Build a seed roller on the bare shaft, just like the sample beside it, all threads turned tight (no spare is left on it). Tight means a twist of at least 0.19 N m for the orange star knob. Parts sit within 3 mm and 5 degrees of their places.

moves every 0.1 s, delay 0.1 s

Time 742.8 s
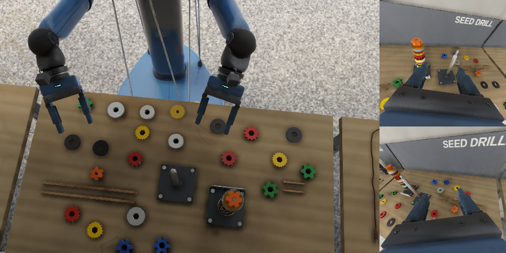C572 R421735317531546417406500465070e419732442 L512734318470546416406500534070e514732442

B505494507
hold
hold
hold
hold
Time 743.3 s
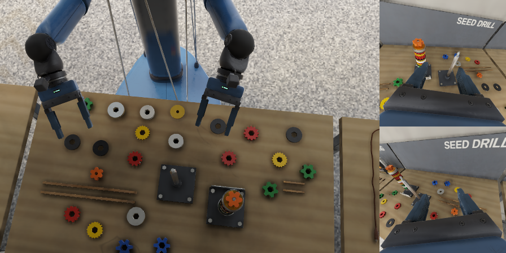C572 R422734317532545417407500464070e418732440 L513734319470545416406500533070e513732442

hold
L494503501500502500504
L490506504500505499500
L484510509500508499500
L478513512500512499500
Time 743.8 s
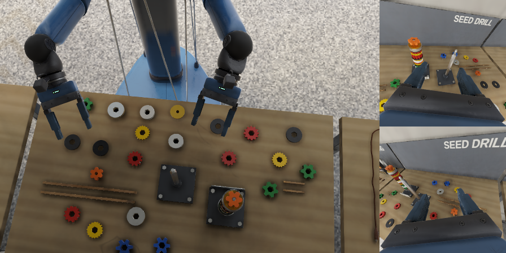C572 R421734317532545417407500464070e418732440 L508737320465546418408501540074e513731443

L474516513500516498500
L472517513500518497500
L472517512500518497500
L474516512501518497500
L476515512501519498500
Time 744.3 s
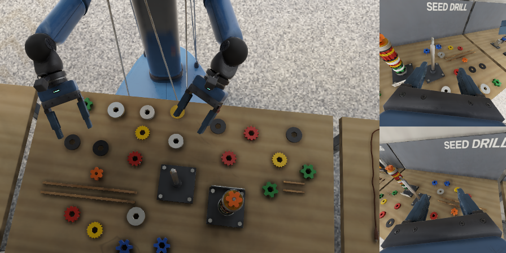C572 R421734317532545417407500464070e418732440 L493746327443548433426505567074e515731444

L477514512501519498500
L477514512500518497500
L478514512500518497500
L479513511501518498500
L479513510501518498500
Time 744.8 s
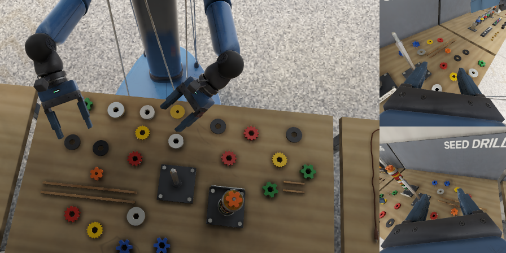C572 R422734317532545417407500464070e418732440 L481754334426552457454507588074e517733438

L479513510500519497500
L480513511500519497500
L480513511501518497500
L480512511501518498500
L480512511500518498500
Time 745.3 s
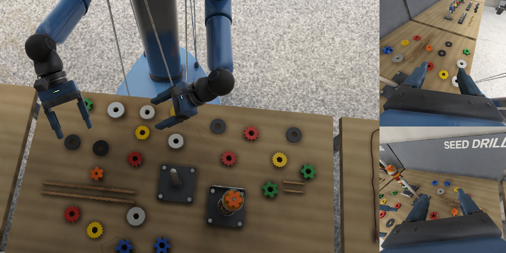C572 R422734317532545417407500464070e418732440 L468762340418556488491508599074e520736427

L481513511500518497500
L481513510500518497500
L480512510501518497500
L480513511501518497500
L480513511500518498500
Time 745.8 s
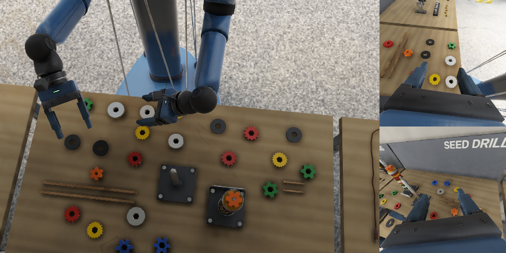C572 R422734317532545417407500464070e418732440 L457770346422561517526507596074e520737415

L480513511500518498500
L480513511500518497500
L479513512500518497500
L479514512501518497500
L478515512501518497500
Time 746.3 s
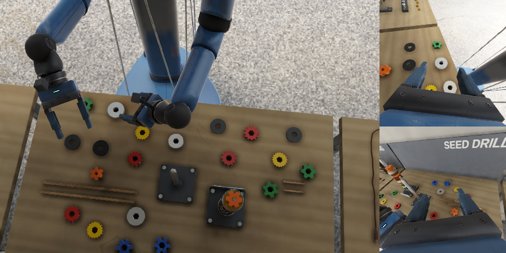C572 R422734317532545417407500464070e418732440 L447777352434564540555505583074e516736402

L477516512500518497500
L476518513500518498500
L476519513500518498500
L478520512500516497500
L481520510500513498500
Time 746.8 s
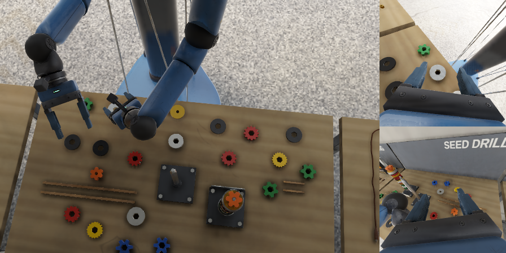C572 R422734317532545417407500464070e418732440 L434787359455566560580501560074e504733389

L487518506500509499500
L494515503500505499500
L499510501
L500505500
hold
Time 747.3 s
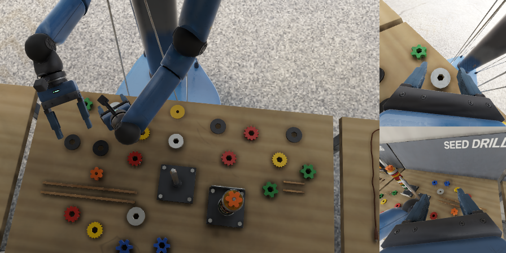C572 R422734317532545417407500464070e418732440 L430794361462567564586500552074e498730384

L500500500
hold
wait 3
L501500500
hold
hold
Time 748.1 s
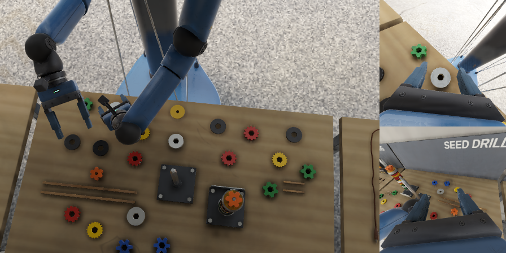C572 R422734317532545417407500464070e418732440 L430795361461567564585500552074e498730384

hold
L500501500500498500500
L500503500500496500500
L500506500500493500500
L500508500500489500500
L500509500500486500500
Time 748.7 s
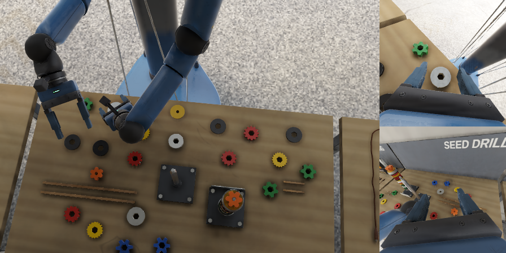C572 R421734317532545417407500464070e418732440 L430798361453567558577500563074e501732387

L500510500500484500500
L500511499500485500500
L500511499500488500500
L499511500499493500500
L500511500
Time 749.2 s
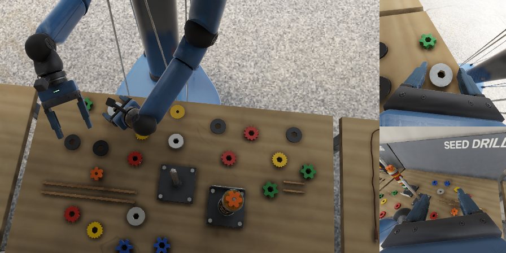C572 R422734317532545417407500464070e418732440 L430804361442567546563500578074e507734394

L500507500
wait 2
L500499500500500500460
L500500500500500500460
L500500500500500500460
hold
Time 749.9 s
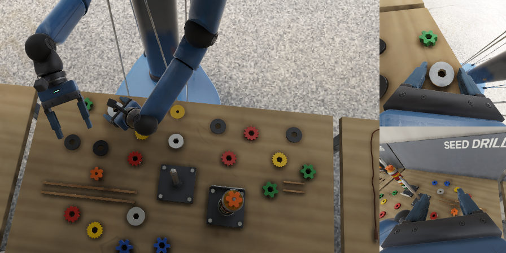C572 R422734317532545417407500464070e418732440 L430805360442567546563500578073e506734393

L500500501500500500460
L501500501500500500490
L501500500500500500490
L500500500500500500490
hold
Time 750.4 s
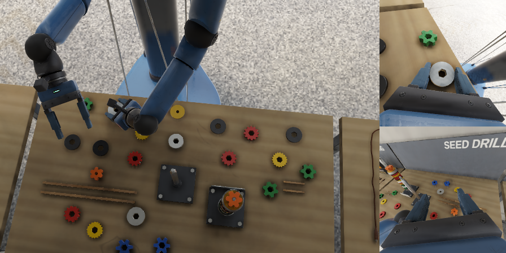C572 R422734317532545417407500464070e418732440 L430805360442567546563500578057e506734393

hold
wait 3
R500503498500498500500 L500495500
R501508495500496501500 L500488500
R501515492501493502500 L502478497500499500500
R501520490502489502500 L506469493501496501500
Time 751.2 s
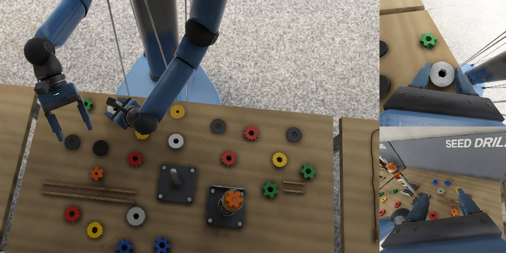C572 R422739314538547420410499457070e418733437 L431798359442567545561500579057e508735395

R501524491502486502500 L513464486501492501500
R502527493502484503500 L519463479500488500500
R502527497502483503500 L524464475500485500500
R501526501502483503500 L525467473500484500500
R500525504502484503500 L525469473500484500500
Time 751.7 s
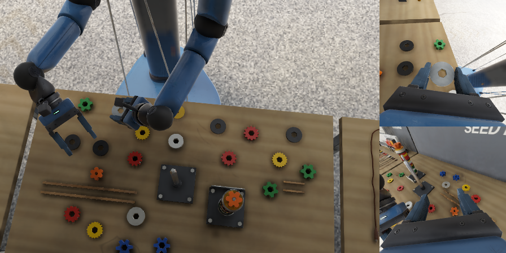C572 R423753312556551435426497433070e417736424 L441780348433567531542500591057e515736402

R500523505502484504500 L524471473500483500500
R500523506502483504500 L524473474501483500500
R500523507502483503500 L523474475500483500500
R500522507503483503500 L522474475500483500500
R500522508503483504500 L522474475500483500500
